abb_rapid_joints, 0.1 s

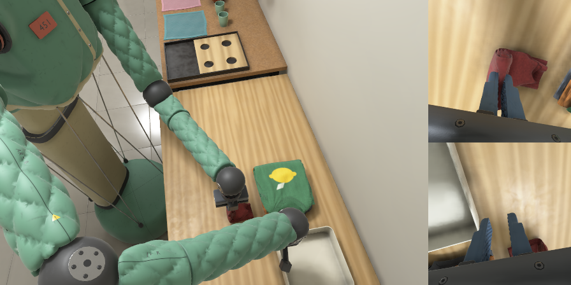R joints 76 39 -112 76 89 -67 -75, 820 -328 119, -16 -7 -99, -90 -40 17, 24. L joints 22 -8 -42 78 9 -99 157, 667 -202 69, -1 -1 -100, 92 39 -1, 6. Torso joints 931. Base. Camera 761 -579 1073, -18 53 -83, 97 23 -6
T_ROB_R: MoveAbsJ [76.2,38.7,-112.0,75.8,88.7,-67.0,-74.8], vmax, fine, tool0;
T_ROB_R: g_MoveTo 23.5;
T_ROB_L: MoveAbsJ [21.8,-8.2,-41.8,78.1,9.3,-99.3,156.6], vmax, fine, tool0;
T_ROB_L: g_MoveTo 6.5;
Set_torso [931.1];
Set_base [0.0,0.0,0.0];

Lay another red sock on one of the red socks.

T_ROB_R: MoveAbsJ [76.2,38.8,-112.0,75.9,88.7,-67.0,-74.7], vmax, fine, tool0;
T_ROB_L: MoveAbsJ [22.9,-8.8,-39.5,75.9,12.2,-100.6,154.8], vmax, fine, tool0;
T_ROB_L: g_MoveTo 5.5;
